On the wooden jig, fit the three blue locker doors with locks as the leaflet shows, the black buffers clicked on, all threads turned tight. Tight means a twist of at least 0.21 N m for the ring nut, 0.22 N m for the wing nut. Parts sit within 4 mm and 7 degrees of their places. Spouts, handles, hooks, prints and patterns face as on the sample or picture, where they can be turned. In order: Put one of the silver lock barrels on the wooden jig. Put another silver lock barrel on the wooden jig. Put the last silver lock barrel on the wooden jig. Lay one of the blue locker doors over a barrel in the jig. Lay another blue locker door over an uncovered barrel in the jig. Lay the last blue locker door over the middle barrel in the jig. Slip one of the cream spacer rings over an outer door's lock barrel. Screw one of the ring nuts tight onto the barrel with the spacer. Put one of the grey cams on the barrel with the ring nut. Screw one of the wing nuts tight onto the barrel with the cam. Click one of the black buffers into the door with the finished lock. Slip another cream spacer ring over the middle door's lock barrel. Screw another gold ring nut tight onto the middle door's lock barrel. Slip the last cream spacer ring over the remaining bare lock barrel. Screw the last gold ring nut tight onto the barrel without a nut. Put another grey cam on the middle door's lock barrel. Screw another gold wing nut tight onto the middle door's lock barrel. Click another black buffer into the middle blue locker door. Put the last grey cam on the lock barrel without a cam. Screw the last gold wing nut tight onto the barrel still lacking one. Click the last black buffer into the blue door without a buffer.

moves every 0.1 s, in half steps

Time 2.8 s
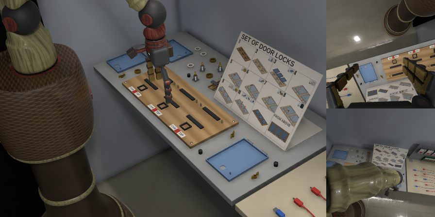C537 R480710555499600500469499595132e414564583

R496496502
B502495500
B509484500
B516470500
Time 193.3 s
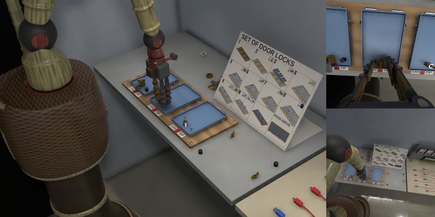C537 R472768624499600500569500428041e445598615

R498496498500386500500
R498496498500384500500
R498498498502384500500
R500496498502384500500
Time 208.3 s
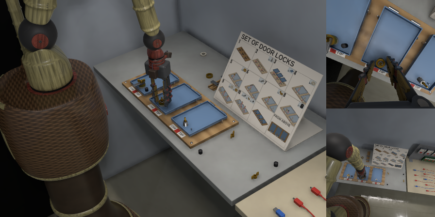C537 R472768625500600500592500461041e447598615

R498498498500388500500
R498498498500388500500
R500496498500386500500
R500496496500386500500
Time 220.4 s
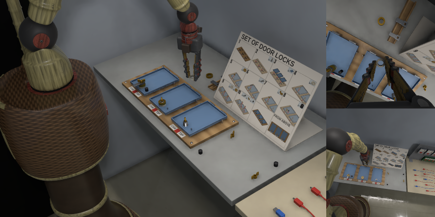C537 R505754642500600501589501454027e451597619

R478498385498522500500
R476498385498520500500
R478498387498520500500
R478498387498520500500
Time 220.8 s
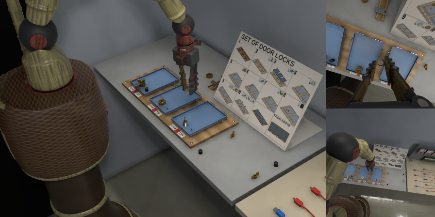C537 R501754621500600501582500442027e450594606

R478500385498518500500
R478506387498516500500
R479522399498512502500
R484534419498506500500
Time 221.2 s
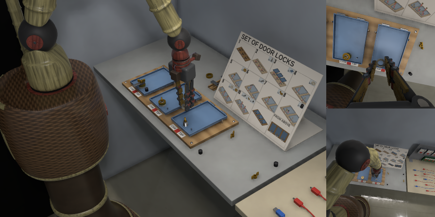C537 R496757595499600501573501432027e450593593

R492538450
R496530478
R498516496
hold
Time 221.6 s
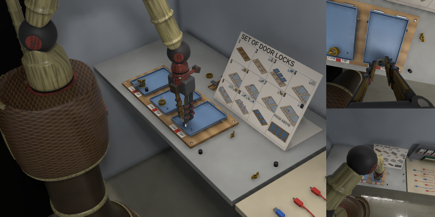C537 R495763588500600500572500431027e453598589

R498496500500500500500
hold
R498498500
hold
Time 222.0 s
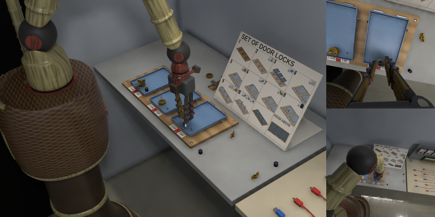C537 R495763588499600500572501431027e453598589

hold
R498498502
R496498504
hold
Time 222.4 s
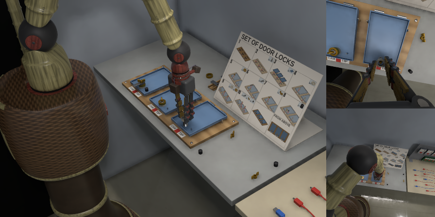C537 R495764589499600500572501431027e454598589

hold
hold
R500506498
R500512498
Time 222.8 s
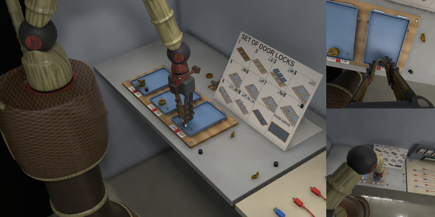C537 R495765589499600500572501431027e454598589

R498514500
R500510500
R498512500
R498514500
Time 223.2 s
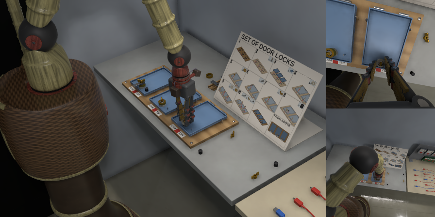C537 R495768589499600500572501431027e456601589

R498514500
R498512500
R498508500
R496504500
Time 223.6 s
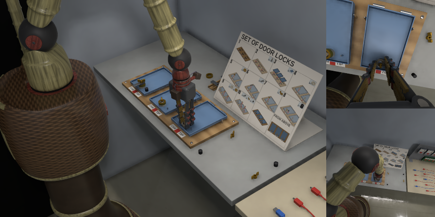C537 R495771589499600500572501431027e458603589

hold
R496502500
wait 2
R496502500500500500510
hold
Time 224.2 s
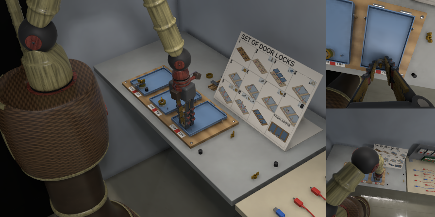C537 R495771589499600500572501431027e458604589

hold
hold
hold
hold
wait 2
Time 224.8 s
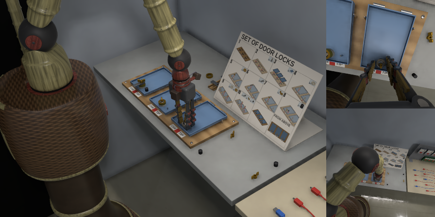C537 R495771589499600500572501431037e458604589

R498484500
R498468500500500500508
R500440504
R503424512500498500500
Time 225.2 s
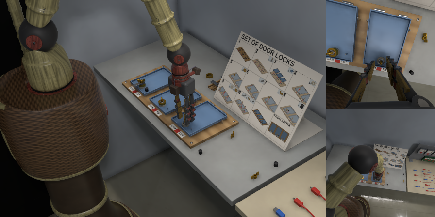C537 R495763589500600500572500431038e454599589

R515428543500486500500
R524448579500472500500
R531472602500446500500
R536486606500424500500
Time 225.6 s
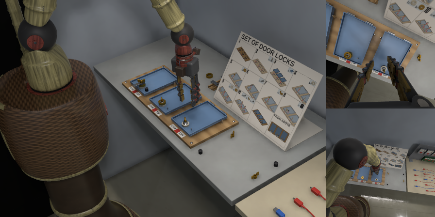C537 R501754606500600500589500454045e450593598

R534494604500408500500
R534496604502402500500
R533496602502398500500
R531498602502398500500
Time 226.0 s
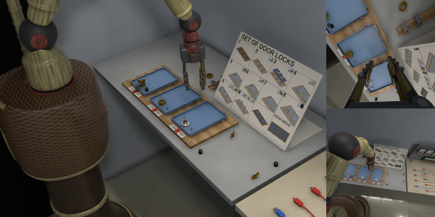C537 R508754627500600499597501523045e452596610

R533496602502398500500
R533496602502398500500
R533498602502398500500
R533498602502398500500
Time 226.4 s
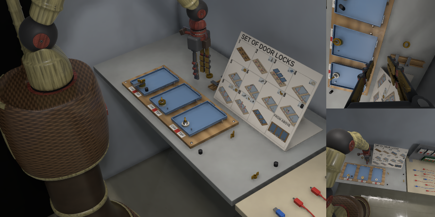C537 R516754649499600499556501583045e455601622

R533500600502400500500
R533502600502400498500
R531518596502404498500
R528534588502412500500
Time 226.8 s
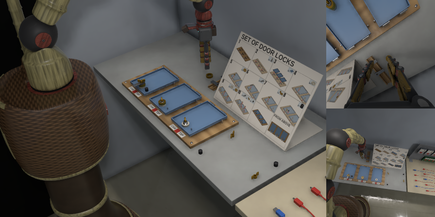C537 R523757670499600499489501599045e458610633

R521558565502434500500
R515568541502458498500
R505558516502480498500
R502536504502492498500
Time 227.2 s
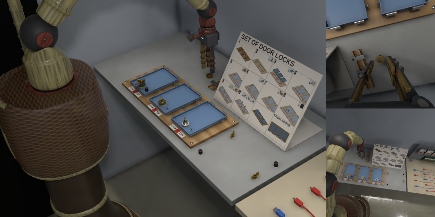C537 R526770678499600499462501593045e462623641

R498514496
R498502496
hold
hold
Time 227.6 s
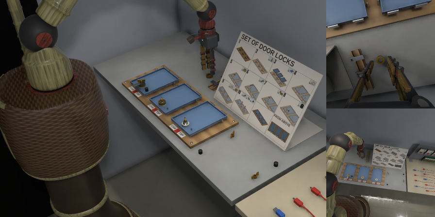C537 R526771678500600500462500592045e463625641

hold
hold
R500496494
hold
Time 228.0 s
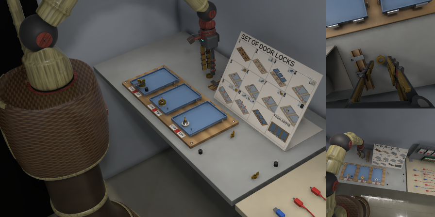C537 R526771678500600500462500592045e463625641

hold
R498496496
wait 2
R496506498
R496516498
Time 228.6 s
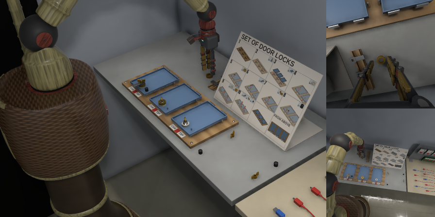C537 R526771678500600500462500592045e463625641

R496520496
R498516498
R498512496
R498506498
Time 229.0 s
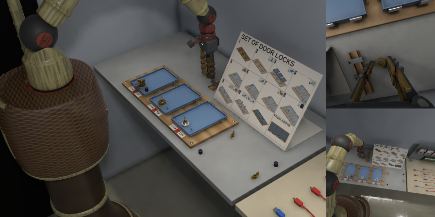C537 R525776678500600500462500592045e464628641

R498500498
hold
R498496496500500500460
R500496496500500500460
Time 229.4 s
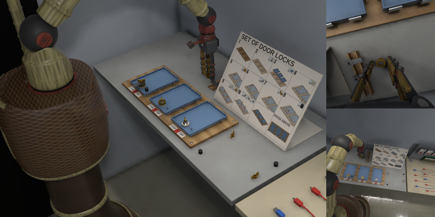C537 R525776678500600500462500592045e464629641

R500496498502500500460
hold
R498496498500500500460
hold
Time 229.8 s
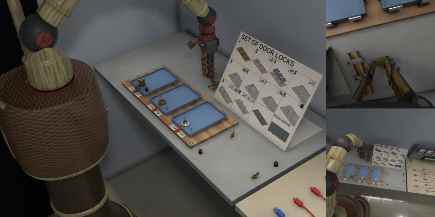C537 R525776678500600500462500592030e464629641

hold
hold
hold
hold
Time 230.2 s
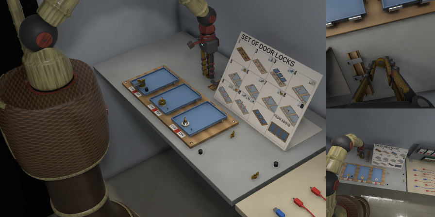C537 R525776678500600500462500592029e464629641

hold
hold
R498482496
R498464496
R497434490500498500500
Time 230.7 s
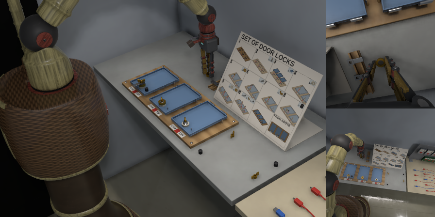C537 R525773678500600500462500592029e463626641

R490416477500492500500
R482410451500474500500
R475424426500454502500
R469450404500430502500
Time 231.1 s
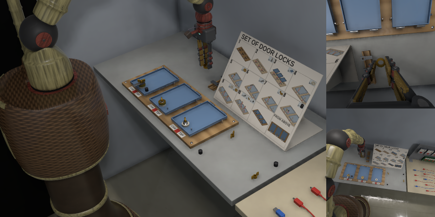C537 R523759671501600500450500587029e458611633

R466474392498412502500
R462492388498402500500
R464496390498398500500
R462498388498398500500
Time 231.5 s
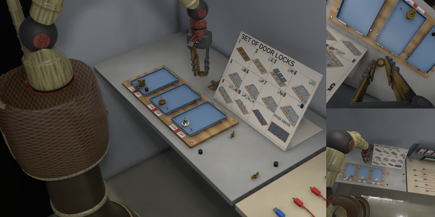C537 R516754649500600501408499540029e455602621

R462496386498398500500
R462496386498400498500
R462498386498400498500
R462498386498398500500
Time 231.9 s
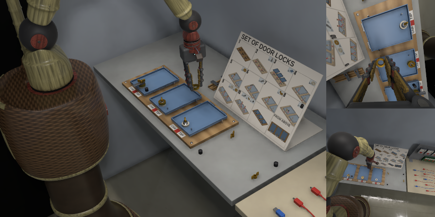C537 R507754624500600501408500460029e452596609

R462500388498398500500
R462502388498402500500
R462506390498410500500
R467520400498430500500
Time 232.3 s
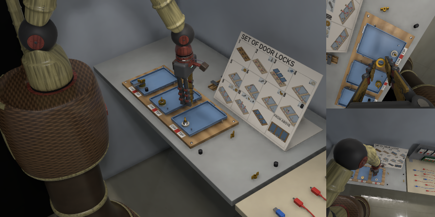C537 R499755601500600501456501410029e449593596

R472534416498454500500
R480540447498476500500
R492532478
R498516496
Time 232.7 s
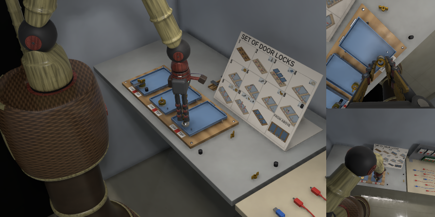C537 R495762589499600501476501403029e452597589

R498504500
hold
hold
R498496500
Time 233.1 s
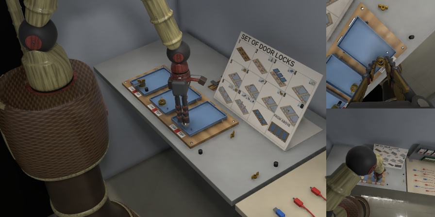C537 R495763589499600500476500403029e453598589

hold
R498496504
hold
hold
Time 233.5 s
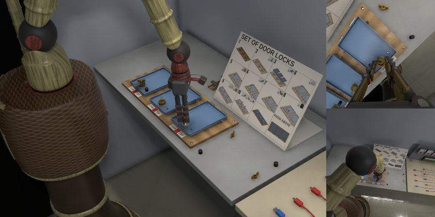C537 R495763589499600500476500403029e453598589

hold
R498506498500498500500
R498512498
R496514500500498500500
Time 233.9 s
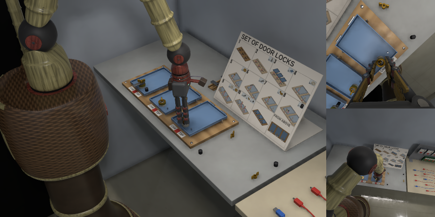C537 R495765589499600500477500403029e454599589

R498508500
R498506500
R498504500
R496504500
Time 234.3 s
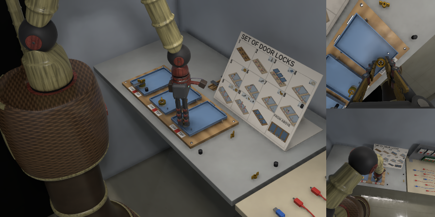C537 R495767589499600500478500403029e455601589

R498504500
hold
hold
R498500500500546498500
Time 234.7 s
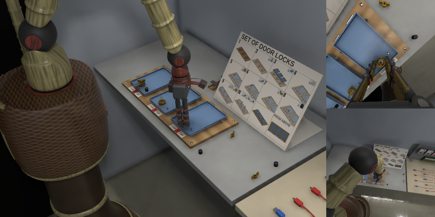C537 R495767589499600500475500403029e455601589

R498500500500594498500
R498500500500616500500
R498500500502616500500
R498500500500616500500
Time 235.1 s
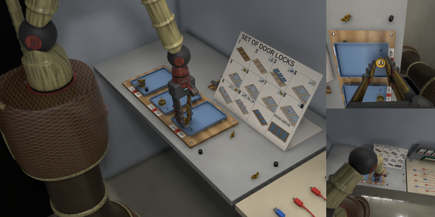C537 R495767589500600500413500451029e455601589

R498500500500618500500
R498500500500618500500
R498500500502618498500
R498500500502618498500
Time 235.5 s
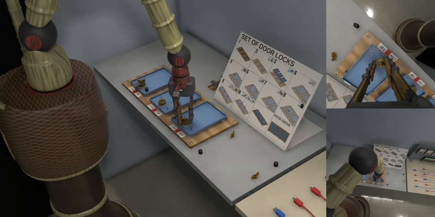C537 R495768589500600500405500532029e455601589

R498500500500618500500
R498500500500616500500
R498500500500616500500
R498500500502618500500
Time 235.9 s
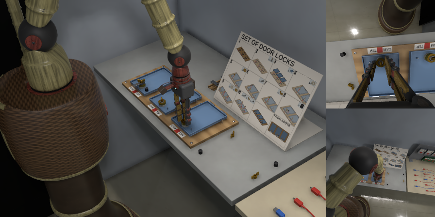C537 R495768589499600500460500592029e455601589

R498500500502618500500
R498500500500618500500
R498500500500618500500
R498500500500618500500
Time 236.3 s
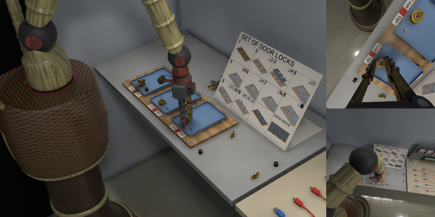C537 R495768589499600500542500591029e455601589

R498498500500618498500
R498498500500616500500
R498498500500616500500
R498498500500616500500
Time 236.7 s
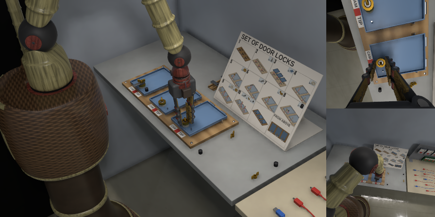C537 R495768589499600500596501529029e455601589

R498498500500616498500
R498498500500616498500
R498498500500616500500
R498498500500616500500
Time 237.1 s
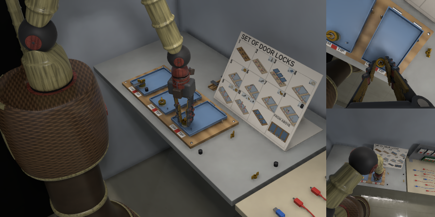C537 R495768589499600500586501448029e455601589

R498498500500616500500
R498498500500616500500
R498498500500608500512
R498498500500570500500
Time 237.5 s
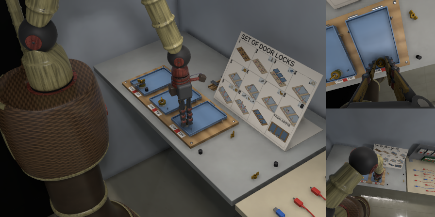C537 R495768589499600500524500403029e455601589

R498498500500528500500
hold
hold
hold
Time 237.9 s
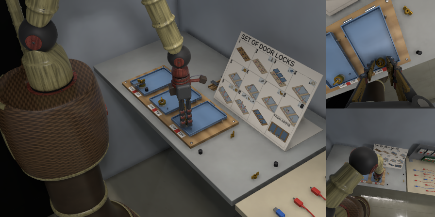C537 R495768589499600500519500402038e455602589

hold
hold
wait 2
R500496500500454498500
R500496500500406498500
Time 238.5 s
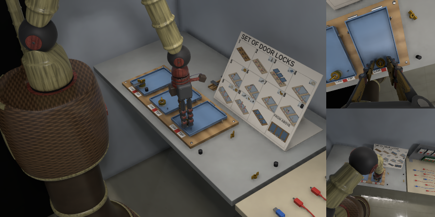C537 R495768589500600500530500405041e455601589

R498496500500386500500
R496498500500384500500
R498498500500384500500
R498496500500384500500
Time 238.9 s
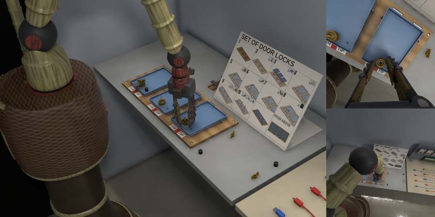C537 R495768589500600500595501468041e455602589

R498496500500384500500
R498496500500384498500
R498498500500386498500
R498498500500386500500
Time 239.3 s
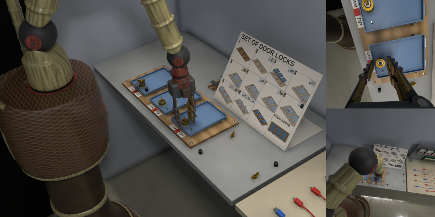C537 R495768589500600500592500540041e455601589

R498498500498384500500
R498496498498384500500
R498496500500384500500
R498496500500384500500
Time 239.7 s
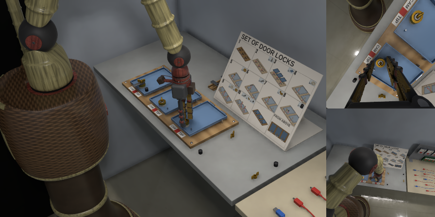C537 R495768589500600500522500598041e455602589

R498498500500384500500
R498498500500384500500
R498496500500384500500
R498496500500384498500
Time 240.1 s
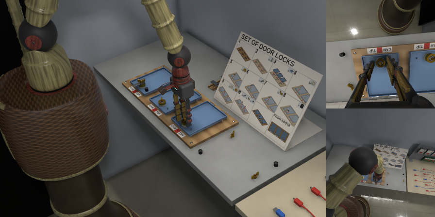C537 R495768589499600500442499581041e455602589

R498496500500386498500
R498498500500386500500
R498498500500384500500
R498498500500384500500
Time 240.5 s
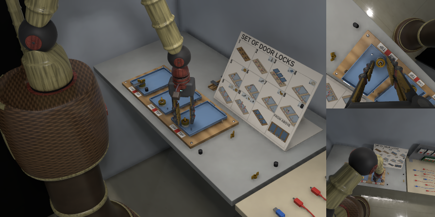C537 R495768589499600501401499512041e455602589

R498496500500384498500
R498496500500384498500
R498496500498384498500
R498496500498384500466
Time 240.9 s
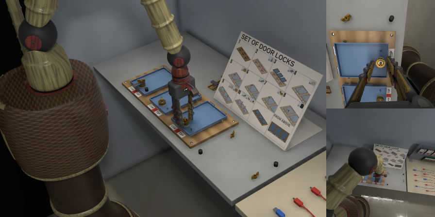C537 R495768589500600500425500434041e454602589

R498496500500384500500
R498498500500392500460
R498498500500432500500
R498498500500474500500
